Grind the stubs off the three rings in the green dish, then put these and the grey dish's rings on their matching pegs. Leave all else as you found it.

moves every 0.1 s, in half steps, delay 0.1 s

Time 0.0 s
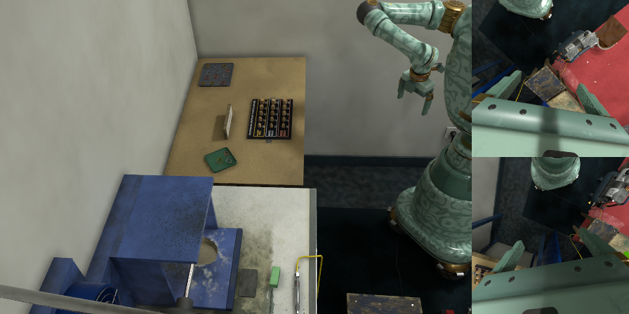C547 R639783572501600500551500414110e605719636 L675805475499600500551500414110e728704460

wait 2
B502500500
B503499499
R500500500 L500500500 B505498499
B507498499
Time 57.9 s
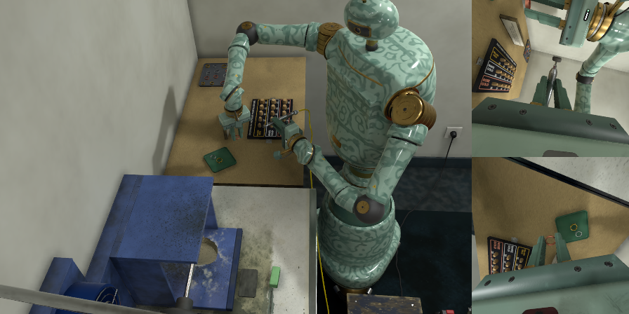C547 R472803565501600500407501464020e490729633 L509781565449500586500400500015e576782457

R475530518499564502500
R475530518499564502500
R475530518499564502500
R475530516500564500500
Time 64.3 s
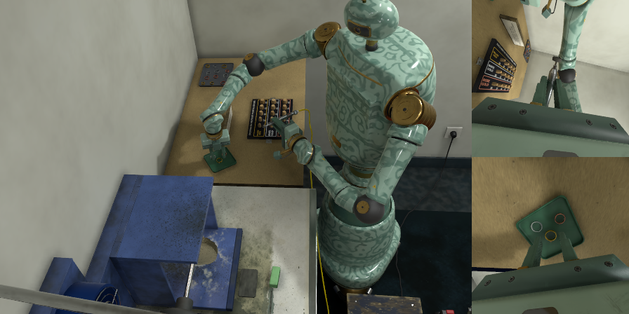C547 R451833567501600500599499517034e494759623 L509781565449500586500400500015e576782457

R502514501
R500504500499500502466
hold
hold
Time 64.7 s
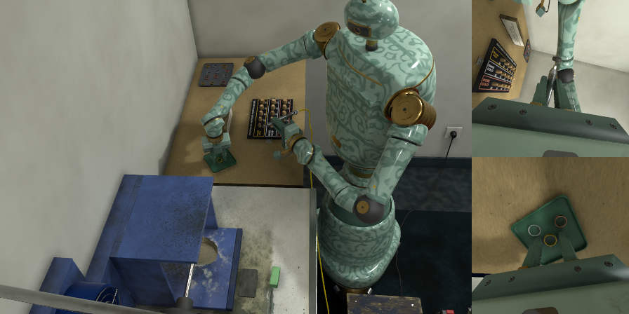C547 R452836567500600500599500517024e494760622 L509781565449500586500400500015e576782457

hold
R500496500
R502480501500498500500
R504462499500492500500
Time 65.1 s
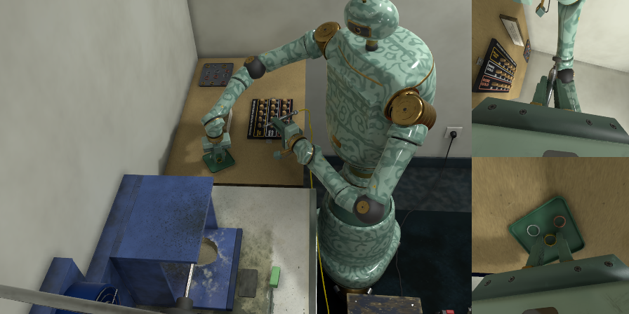C547 R451836567500600500599500517024e494760623 L509781565449500586500400500015e576782457

R514448493500474500500
R526442488501452498500
R534440488501440498500
R537440485501436498500
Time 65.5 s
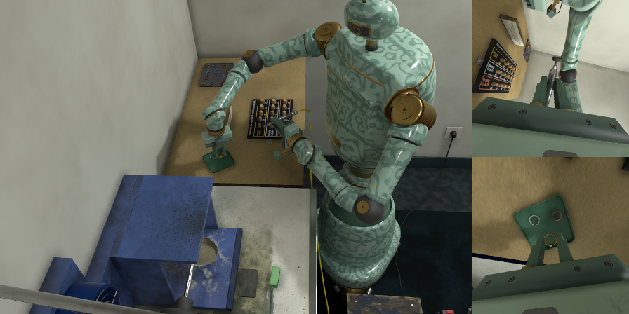C547 R455824565500600500591500542024e492752627 L509781565449500586500400500015e576782457

R542442482501434498500
R547442479501434498500
R547444479500434500500
R546444481500436500500e492454500
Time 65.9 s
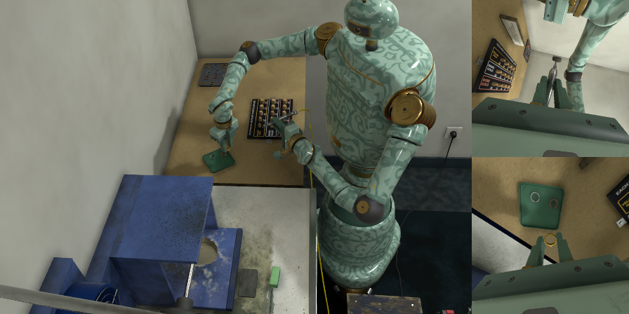C547 R465811561500600500559500581024e490744629 L509781565449500586500400500015e576782457

R546444481501436498500
R547444479501434498500
R547444479501434498500
R547444479500434500500
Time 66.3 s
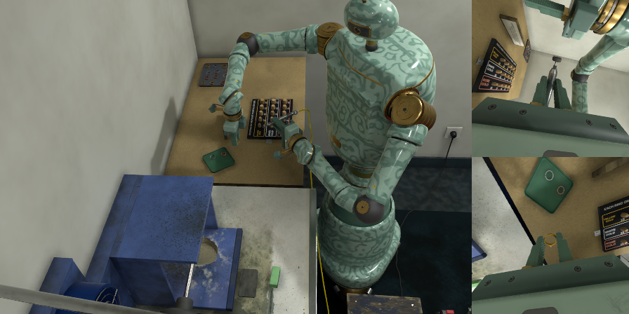C547 R473800558500600500519500598024e489737629 L509781565449500586500400500015e576782457

R547444479500434500500
R546446481501438498500
R549450486501442498500
R551458493500450500500
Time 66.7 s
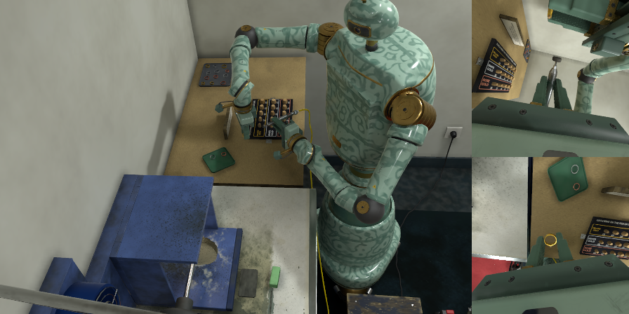C547 R485787553500600500464500593024e489726626 L509781565449500586500400500015e576782457

R545474503500470500500
R534488511500488500500
R520496509
hold
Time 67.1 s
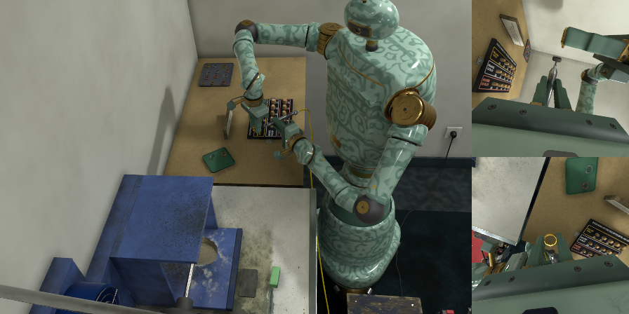C547 R494782554500600500446500584024e489723627 L509781565449500586500400500015e576782457

hold
hold
hold
hold
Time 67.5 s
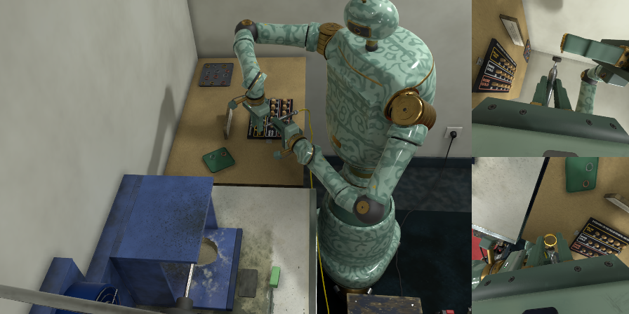C547 R494782554500600500446500584024e489723627 L509781565449500586500400500015e576782457

hold
hold
hold
R508502500
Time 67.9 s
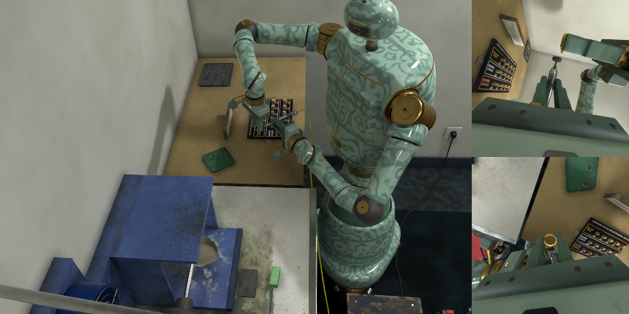C547 R494782554500600500447500585024e489723627 L509781565449500586500400500015e576782457

R515504500
R514502502
R510500503
hold
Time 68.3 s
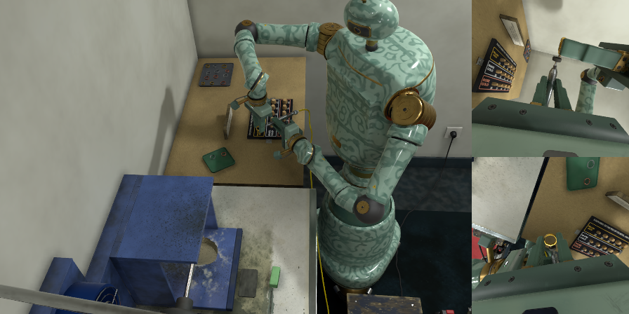C547 R496782554500600500447500585024e489724627 L509781565449500586500400500015e576782457

hold
hold
hold
hold
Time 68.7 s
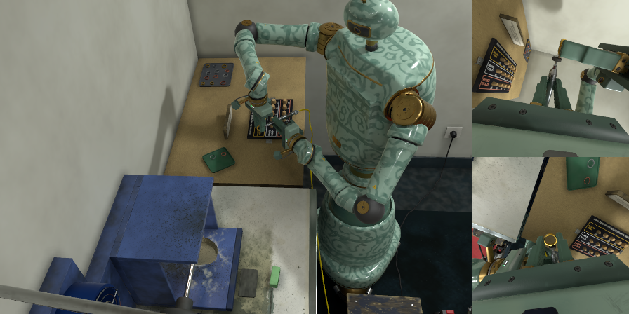C547 R496782555500600500447500585024e489724627 L509781565449500586500400500015e576782457

hold
hold
hold
hold
